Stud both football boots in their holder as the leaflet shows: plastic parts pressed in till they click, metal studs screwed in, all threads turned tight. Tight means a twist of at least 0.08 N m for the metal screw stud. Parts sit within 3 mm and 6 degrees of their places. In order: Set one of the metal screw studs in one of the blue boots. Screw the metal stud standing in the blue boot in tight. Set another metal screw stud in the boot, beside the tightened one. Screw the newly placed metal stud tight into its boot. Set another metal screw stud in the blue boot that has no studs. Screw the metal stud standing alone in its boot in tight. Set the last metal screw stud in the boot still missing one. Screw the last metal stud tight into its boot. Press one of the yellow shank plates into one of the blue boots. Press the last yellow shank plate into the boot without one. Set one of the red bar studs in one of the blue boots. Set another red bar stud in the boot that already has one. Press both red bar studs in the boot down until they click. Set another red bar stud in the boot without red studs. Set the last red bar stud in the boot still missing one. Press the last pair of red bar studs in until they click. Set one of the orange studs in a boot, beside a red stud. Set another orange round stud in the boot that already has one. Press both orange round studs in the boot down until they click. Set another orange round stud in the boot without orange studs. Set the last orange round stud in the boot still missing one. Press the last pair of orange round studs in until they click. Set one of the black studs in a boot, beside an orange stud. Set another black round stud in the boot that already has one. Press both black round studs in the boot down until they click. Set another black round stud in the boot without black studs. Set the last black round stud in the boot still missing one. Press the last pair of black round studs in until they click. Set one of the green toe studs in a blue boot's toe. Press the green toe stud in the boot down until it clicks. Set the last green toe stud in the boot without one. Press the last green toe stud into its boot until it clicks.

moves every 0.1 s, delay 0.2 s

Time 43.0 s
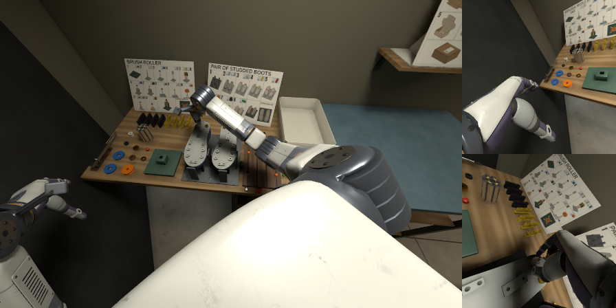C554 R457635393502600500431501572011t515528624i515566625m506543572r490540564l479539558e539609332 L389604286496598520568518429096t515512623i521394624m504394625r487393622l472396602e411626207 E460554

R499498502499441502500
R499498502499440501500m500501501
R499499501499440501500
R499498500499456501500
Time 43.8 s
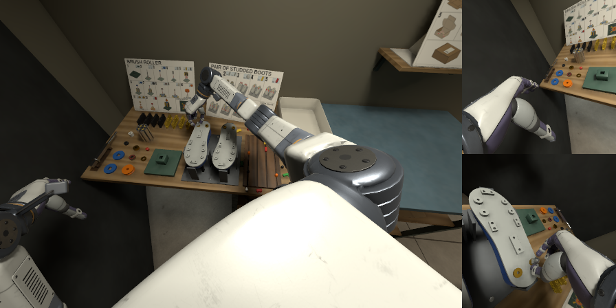C554 R457634393500600500412500453011t515528624i515566625m506544574r490540566l479539560e526590344 L389605286496598520568518429096t515512623i521394624m504394625r487393622l472396602e412626207 E460554

hold
R499501501t500502500i500498500
R500502501t500505500i501496500
R500502501i501496500
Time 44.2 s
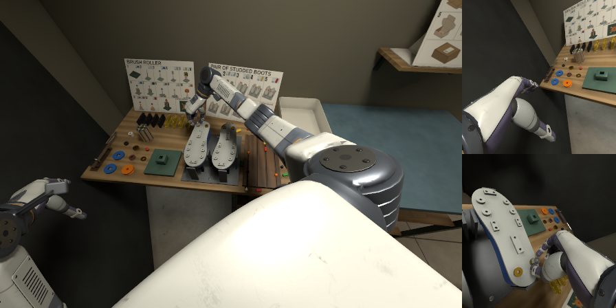C554 R457634393500600500412500452011t515529624i515566625m506544574r490540566l479539560e525590344 L389605286496598520568518429096t515512623i521394624m504394625r487393622l472396602e411626207 E460554

R500502501500503500500t500505500i500496500
R499502501500521500500t500499500i500496500
R500501500500541500500i500496500
R501501500500555500500t500504499i500498499
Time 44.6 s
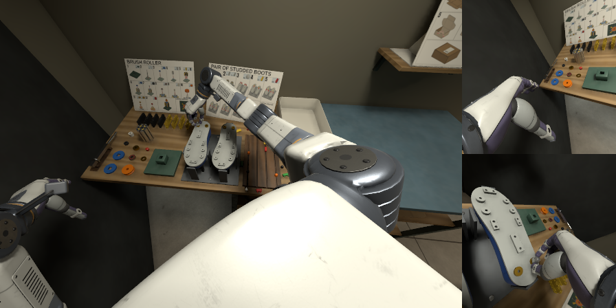C554 R457635394500600500411500453005t515532625i516562625m506544574r490540566l479539560e525590344 L389605286496598520568518429096t515512623i521394624m504394625r487393622l472396602e411626207 E460554

R502500500500559501500t501509498i501494498m500500498r500500499l500500499
R501500500500559501500t501514496i501491496m500500497r500500497l501500497e523526480
R499500499500558501500i502489496m500500497
R498500499500559501500m500500497r500500497l501501497
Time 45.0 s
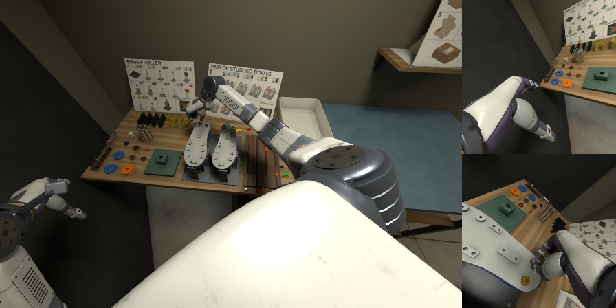C554 R457635394501600500401501516005t515532624i516560625m506544574r490540566l479539559e539601338 L389604286496598520568518429096t515512623i521394624m504394625r487393622l472396602e411626207 E460554

R498499500500559500500t502511497m500500497r500500497l501500497
R499499500500560500500m500500497l500500498
R499499500500561500500m500500497r500500497l500500498
R499500500500561500500
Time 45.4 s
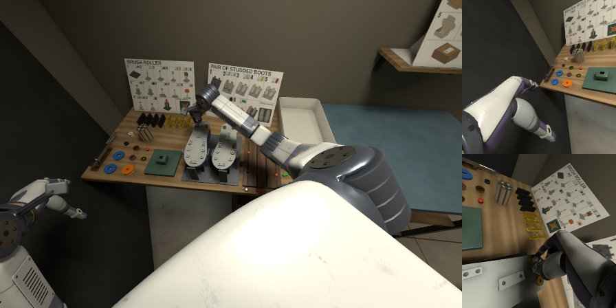C554 R457635394500600500441500581003t514534624i516560625m506544570r490540562l479539556e539610331 L389605286496598520568518429096t515512623i521394624m504394625r487393622l472396602e411626207 E460554

R499500500500561499500i501490497m500500497r500501497l500501498
R499499500499560499500
R499499500499560499500t502513496m500500497l500501498
R499500500499560499500t503513496m500500497r499501498
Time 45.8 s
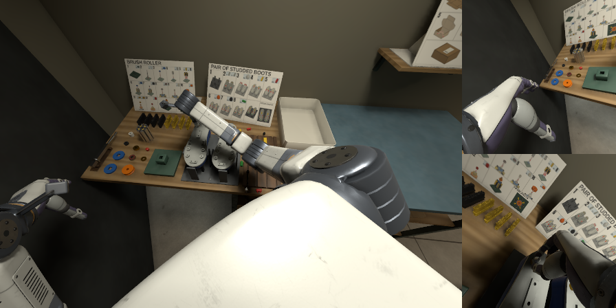C554 R457635394498600500518500598004t514533624i516559625m507544567r490540559l479540553e521612326 L389605286496598520568518429096t515512623i521394624m504394625r487393622l472396602e411626207 E460554

R499499500499560498500
R499499499499542498500
R499499499500521499500m500501499r500502499l500501499
hold
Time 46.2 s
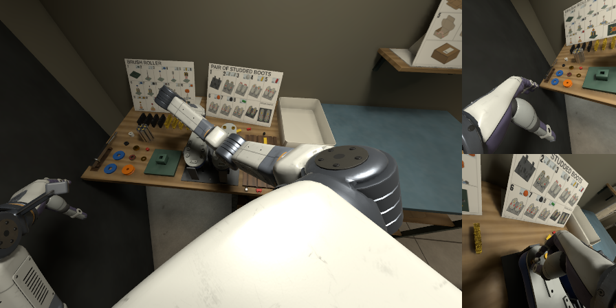C554 R457635394498600501583501555004t513533624i516559625m507544563r490542556l478541551e498601325 L389605286496598520568518429096t515512623i521394624m504394625r487393622l472396602e411626207 E460554

hold
hold
hold
Rt503508498i501494498
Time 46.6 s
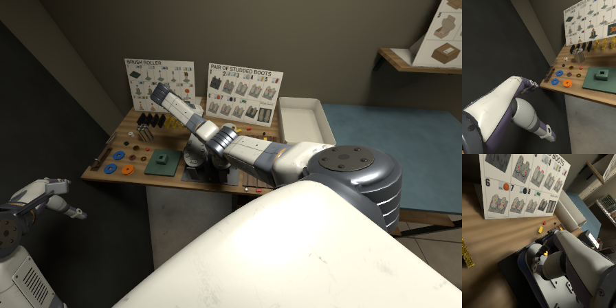C554 R457635394499600502592500539004t514533624i516559625m507545562r490543556l478542550e493597326 L389605286496598520568518429096t515512623i521394624m504394625r487393622l472396602e411626207 E460554

R500499500t500501500i500499500
R500498500t500498500i500502500
R500498500498496499500t500496500i500503500
R499499500498477500500i500503500e520517501
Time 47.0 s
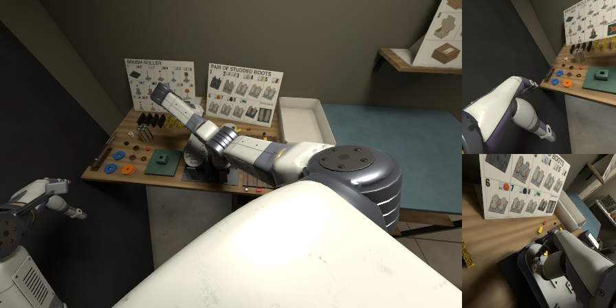C554 R457635394499600502592500539006t513532625i516560625m507545562r490543556l478542550e494597326 L389605286496598520568518429096t515512623i521394624m504394625r487393622l472396602e412626207 E460554

R500500500499456500500
R501500499499442500500t501499500i500502500m500499505r500498504l500499504
R501499499499439500500m500499504l500499503
R500500500499438501500i499501500m500499507r500498507l501498506e558521505
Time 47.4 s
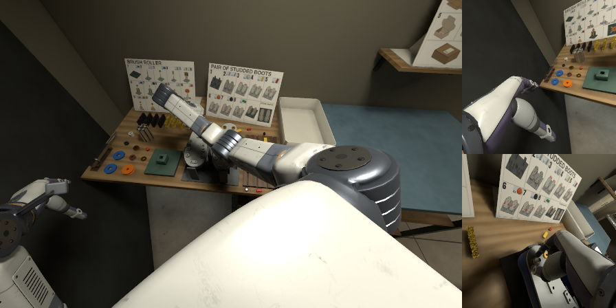C554 R457635394499600500578501563010t513529624i516563625m507545562r490543556l478542550e501603326 L389605286496598520568518429096t515512623i521394624m504394625r487393622l472396602e412626207 E460554

R499500500499439501500t501500500m500500503r500499504l500499502
R499500500499439501500m500498505r500500504l500500502
R499500500499439501500m500499504r500500502l500500502
R500500501499440502500r500500502
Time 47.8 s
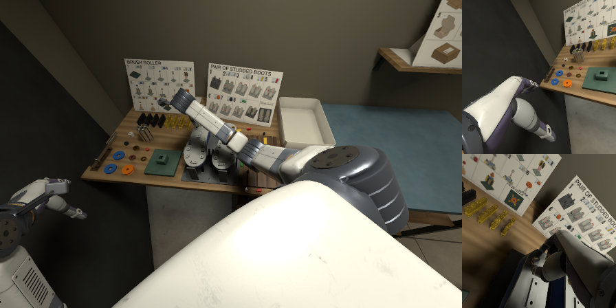C554 R457635393500600498497502600011t515529624i515565625m507544569r490541562l478540556e527612327 L389605286496598520568518429096t515512623i521394624m504394625r487393622l472396602e412626207 E460554

R500499501499440502500m499500502r500500502
R500499501499440502500m499501502l501500502
R500499501499439502500r500499501
R500499502499439502500m500501501
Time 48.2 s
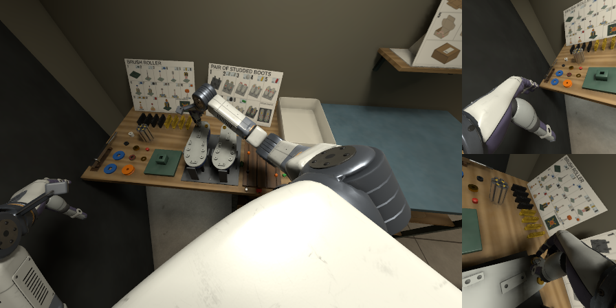C554 R457635393502600498432503573010t515529624i515565625m507543573r490541565l478540558e538609332 L389605286496598520568518429096t515512623i521394624m504394625r487393622l472396602e411626207 E460554

R499498502499440502500
R499498501499442502500
R499498500499446502500
R499499500499461501500
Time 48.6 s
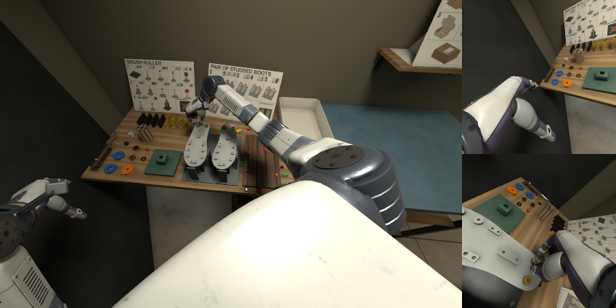C554 R457635394502600499400502491011t515529624i515565625m506543574r490540566l479540559e532596341 L389605286496598520568518429096t515512623i521394624m504394625r487393622l472396602e411626207 E460554

R499498500499480501500
hold
hold
hold
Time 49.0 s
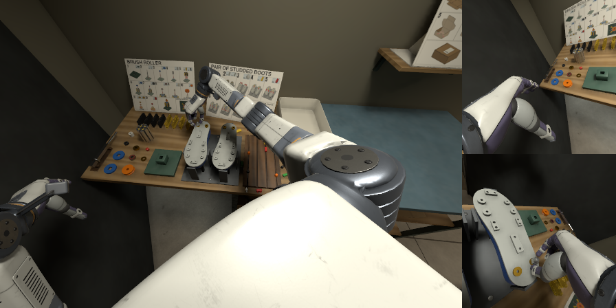C554 R457634393501600499414500449011t515529624i515565625m506543574r490540566l479540559e523588344 L389605286496598520568518429096t515512623i521394624m504394625r487393622l472396602e412626207 E460554

hold
R500501500t500503500i500498500
R500502500t500505500i501495500
Rt500505500
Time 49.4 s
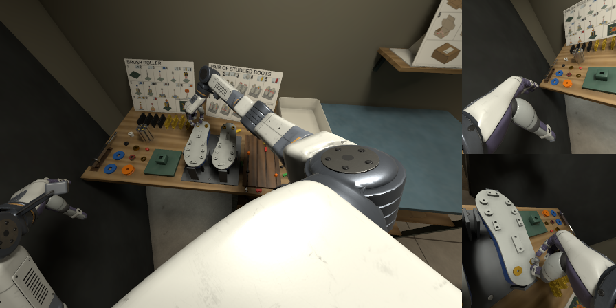C554 R457634393500600499414500448011t515529624i515565625m506543574r490540566l479540559e522587345 L389605286496598520568518429096t515512623i521394624m504394625r487393622l472396602e411626207 E460554

R500502500500503500500t500505500i501495500
R500501500500519499500t500499500i500495500
R500502500501538499500t500504499i500496499
R501501500501550499500t501509497i501493497m500500498r500501498l500500498
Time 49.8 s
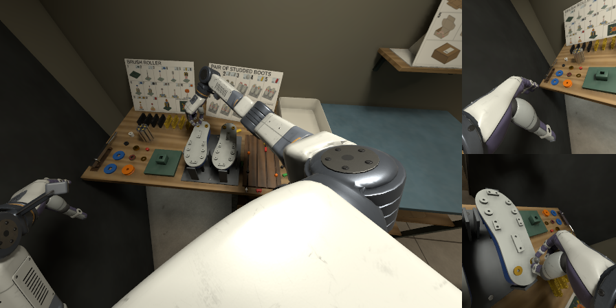C554 R457635394500600499414500449005t515532625i516561626m506544574r490540566l479540559e522588344 L389605286496598520568518429096t515512623i521394624m504394625r487393622l472396602e411626207 E460554

R502501500501553500500t502514496i502490496m500500497r500500497
R501501500500554500500m500500497r500500497l501500497
R500501499501554500500i501489496m500500497r500500497
R499500499501554500500m500500497r500500497l501500498e505521483
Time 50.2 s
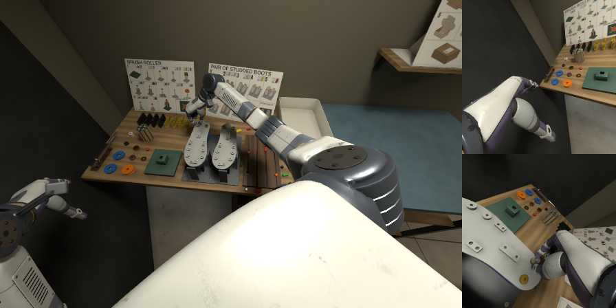C554 R457635394502600499400502505003t514533624i516560625m506544573r490540564l479540558e536599339 L389605286496598520568518429096t515512623i521394624m504394625r487393622l472396602e411626207 E460554

R500500499501554500500m500500497r500500497l500500498
R500500500500554500500
R500500500501554499500m500500497r500500497l500500498
R499500499501555498500
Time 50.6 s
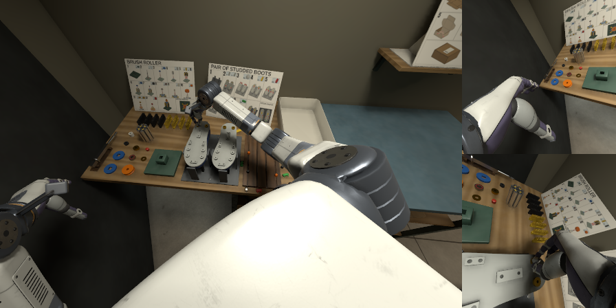C554 R457635394501600499429501570003t514534624i516560625m506544569r490540561l479540555e540608333 L389605286496598520568518429096t515512623i521394624m504394625r487393622l472396602e411626207 E460554

R499500499501555498500m500500497r500501498l500501498
R499500500500554499500
R500500500500555499500m500500497r499501499l500501498
R500500500500555498500
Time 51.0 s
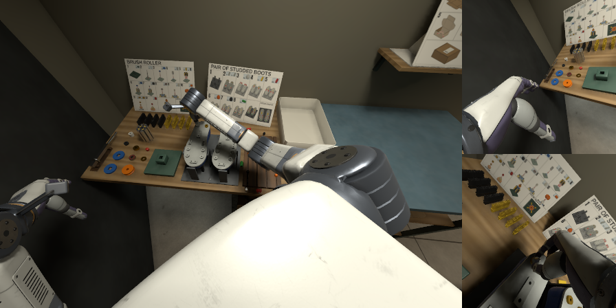C554 R457635394500600499493501600003t515534624i516559625m506544566r491540558l479540553e527612328 L389605286496598520568518429096t515512623i521394624m504394625r487393622l472396602e411626207 E460554

R500500499500555498500m500501498r500501499l500501499
R500500500500554498500
R500500499500552498500
R500500499500536498500i502490497r499501499
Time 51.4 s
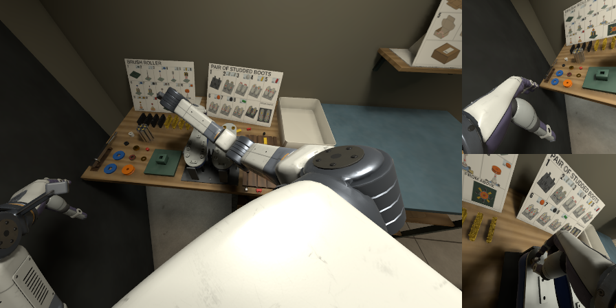C554 R457635394499600499562501579003t514533624i516559625m507544563r490541557l478541551e507607326 L389605286496598520568518429096t515512623i521394624m504394625r487393622l472396602e412626207 E460554

hold
R500500499499504499500
hold
hold
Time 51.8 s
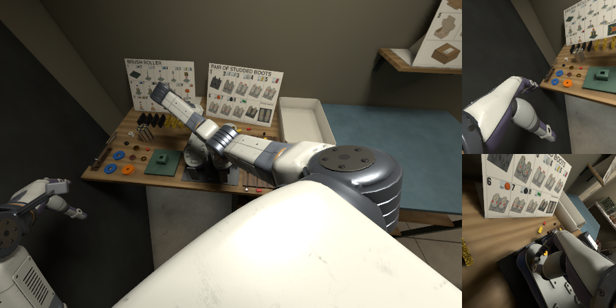C554 R457635393500600500592500539004t514534624i516560625m507545563r490542556l478542551e494596326 L389605286496598520568518429096t515512623i521394624m504394625r487393622l472396602e412626207 E460554

hold
hold
R500500500
hold
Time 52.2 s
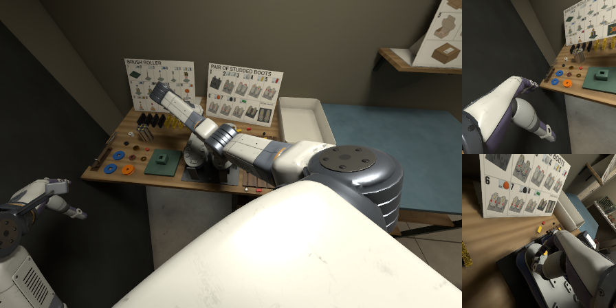C554 R457635393501600499592500539003t515534624i516560625m507545563r489542556l478542551e493595326 L389605286496598520568518429096t515512623i521394624m504394625r487393622l472396602e411626207 E460554

R501500500
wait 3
R500499500t501506498i500494498
Rt500501500i500499500
R500498500t500498500i500502500
R500498500500496500500t500496500i500504500
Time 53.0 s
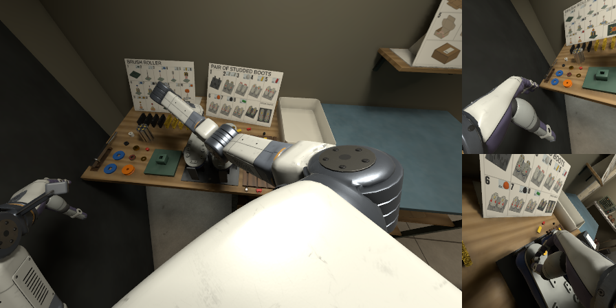C554 R457635393501600499592500539004t515534624i516560625m507545563r489542556l478542551e493595326 L389605286496598520568518429096t515512623i521394624m504394625r487393622l472396602e412626207 E460554

R500499500500477500500e523521500
R500500500500456500500t500497500m500500501r500500501
R501501499500443500500m500499505r500500503l500498504
R501500500500440501500i499501500m500499504r500499504l500499503
